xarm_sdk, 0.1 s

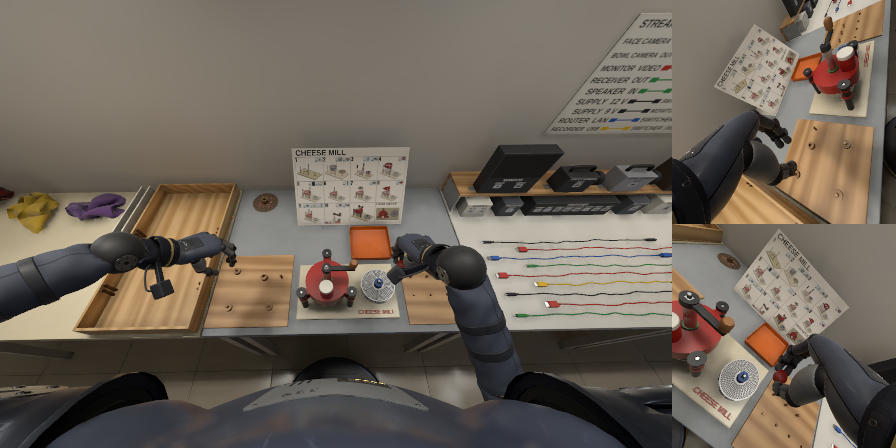R 390 -169 1078, 1 0 -100, 98 21 1, 14, tips 15 31 124, 24 60 125, 6 61 125, -10 41 56, -22 41 51. L 385 295 1073, 1 0 -100, -71 70 -1, 27, tips 15 -26 125, 23 -68 125, 6 -68 125, -10 -40 66, -22 -39 60. Base. Head 0 54. Camera 124 0 1626, 58 0 -81, 0 -100 0
right.set_servo_cartesian([389.8, -169.3, 1077.8, 179.6, -0.2, 101.9])
right.set_gripper_position(124)
right.move_thumb(15.1, 31.5, 124.0)
right.move_index(24.1, 59.7, 125.0)
right.move_middle(5.8, 61.2, 124.7)
right.move_ring(-10.3, 41.5, 56.4)
right.move_little(-21.8, 41.3, 50.8)
left.set_servo_cartesian([384.9, 294.9, 1072.5, -179.6, 0.1, -134.7])
left.set_gripper_position(239)
left.move_thumb(14.9, -25.8, 124.5)
left.move_index(23.4, -67.5, 125.4)
left.move_middle(6.4, -68.1, 125.3)
left.move_ring(-9.8, -40.1, 65.8)
left.move_little(-21.6, -39.2, 59.9)
base.move(0.0, 0.0, 0.0)
head.move(0.0, 54.3)

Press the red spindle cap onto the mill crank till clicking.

right.set_servo_cartesian([392.9, -120.2, 1100.7, 179.6, -0.2, 106.4])
right.set_gripper_position(0)
right.move_thumb(16.2, 45.8, 119.7)
right.move_index(22.8, 53.1, 122.8)
right.move_middle(5.6, 55.4, 122.5)
right.move_ring(-10.1, 43.4, 55.5)
right.move_little(-21.7, 42.1, 50.8)
left.set_servo_cartesian([384.2, 295.3, 1072.6, -179.6, 0.1, -134.7])
left.set_gripper_position(244)
left.move_thumb(15.1, -25.8, 124.5)
left.move_index(23.7, -68.3, 125.4)
left.move_middle(6.5, -68.1, 125.3)
left.move_ring(-9.9, -40.1, 65.4)
left.move_little(-21.4, -39.3, 59.9)
base.move(0.0, -0.2, 0.0)
